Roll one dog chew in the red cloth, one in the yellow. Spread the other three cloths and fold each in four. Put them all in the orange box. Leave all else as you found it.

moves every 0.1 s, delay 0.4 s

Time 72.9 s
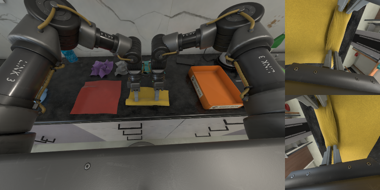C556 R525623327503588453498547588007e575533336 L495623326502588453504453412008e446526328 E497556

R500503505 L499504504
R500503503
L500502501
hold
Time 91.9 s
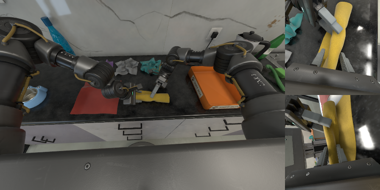C556 R517621329450546427500585553027e591557335 L501623332550579535500541409044e413537326 E497556

hold
L500500500500500500496
hold
L500500500500500500496
hold
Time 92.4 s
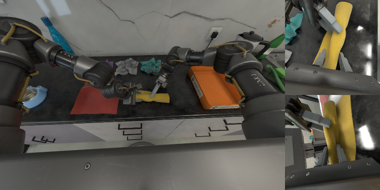C556 R517621329450546427500585553027e591557335 L501622332550579535500541409040e413537326 E497556

L500500500500500500496
hold
L500500500500500500496
hold
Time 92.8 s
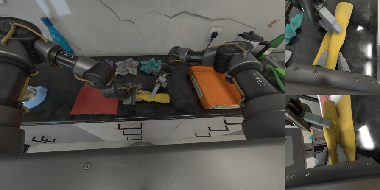C556 R517621330450546427500585553027e591557335 L501623332550579535500541409032e413537326 E497556

hold
hold
L500499501500499500496
hold
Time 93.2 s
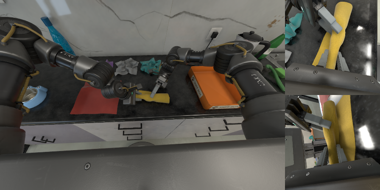C556 R517621330450546427500585553027e591557335 L501623331550579535499540409027e413538326 E497556

hold
hold
R500499498500500500510
R500498498500500500513
R500497499
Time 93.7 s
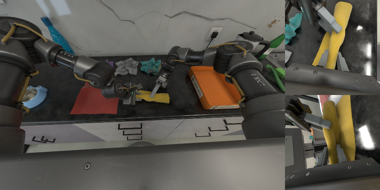C556 R517621330450546427500585553027e591557335 L501623331550580535499540409027e413537326 E497556

R501496501500499501510 L500500500500500499496
R504494505
R506493509500500500500
R508490513
R511489515500500500508
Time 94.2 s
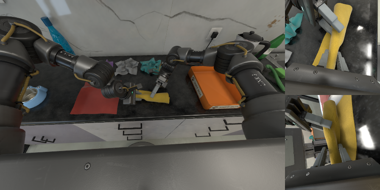C556 R517621329450546427500585553042e591556335 L501622332550579535500541409026e412537326 E497556

R512488517
R511488516
R506491510
R503496504
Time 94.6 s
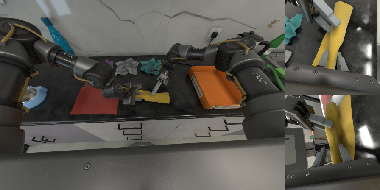C556 R519618333450546426500585553049e590552335 L501623332550579535500540409026e412538326 E497556

hold
hold
hold
R499498501503500500500 L500500500497499500500
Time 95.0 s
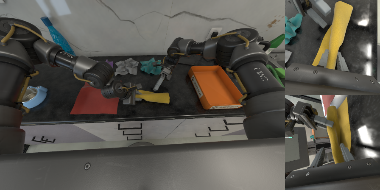C556 R523614338450546426500585553050e587547336 L501623332550579535500540409026e412538326 E497556

R499496502506500499500 L501500501493499500500
R499494502508499499500 L501499502490499500500
R500493502509498499500 L500499502489500500500
R500492502510498499500 L500499502488500500500
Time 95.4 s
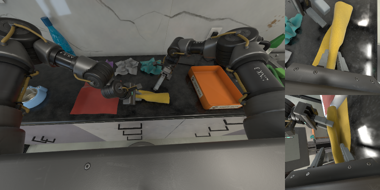C556 R523614339450546426500585553050e587547336 L501623332550579535500540408026e412538326 E497556

R499491503511499499503e512484495 L500499502487500500500
R499491503511499499500 L500498502486499500500
R500491502511498499500 L500497502486499500500e499496499
R500490502512498498500 L500497502485500499500
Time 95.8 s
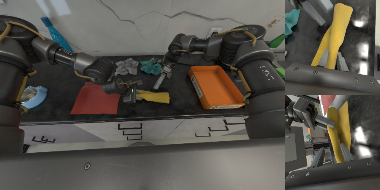C556 R523611339452554431500579562050e591543335 L501623332550583524501528404026e411536325 E497556

R499489502514498498500 L499497502484500499500
R499490501514498498500 L499497502483500499500
R499490500514498499500 L500496503482499500500
R499490500514498498500 L500496503482499500500
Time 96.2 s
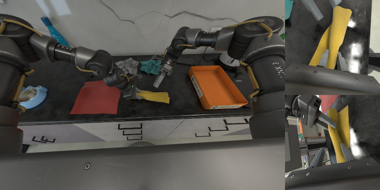C556 R522608340454565439499568573053e595537333 L501622333549586509501510400026e410535325 E497556

R499489500515498498503 L500496503482499500500e508501502
R499490499515498498500 L500495503481500499500
R498490499515499498500 L500494503481500499500
R498491499515499498500 L500493503481500499500
